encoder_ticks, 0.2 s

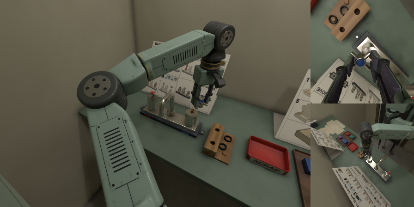R joints -64 106 75 94 72 103 101, 711 124 159, 0 0 -100, -70 71 0, 36. Torso joints 582. Base. Head 31 40. Camera 229 44 522, 66 40 -64, 52 -86 0
1319,3258,2899,3121,2867,3224,3198,36,582,0,0,2048,2402,2498

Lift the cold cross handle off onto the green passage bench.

1393,3250,2933,3096,2887,3199,3161,22,582,0,0,2048,2402,2498
